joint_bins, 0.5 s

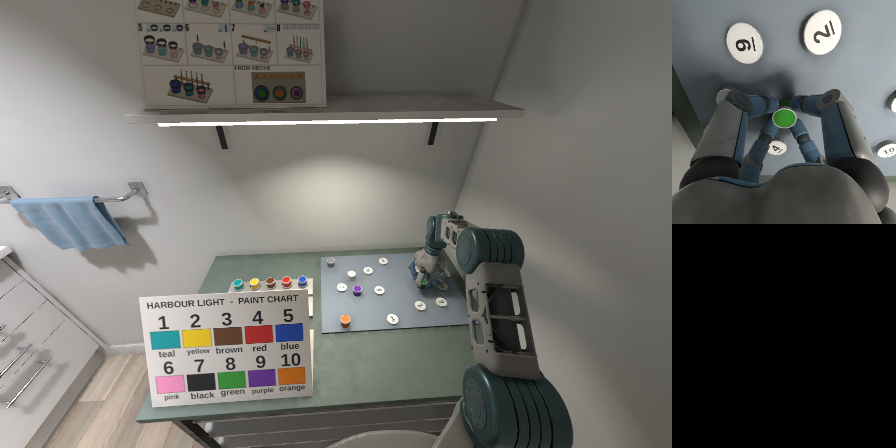R joints 51 -44 50 74 0 56 -55, 643 -187 839, 0 0 -100, 67 74 0, 28, tips 0 -23 158, 24 0 158, 0 24 159, -23 0 159. Torso joints 578. Base. Camera 28 162 1565, 81 -1 -59, -2 -100 0

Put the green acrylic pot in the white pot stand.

124 112 100 149 128 135 148 19 128 133 125 121 128 124 128 121 124 135 128 124 128 128 128 128
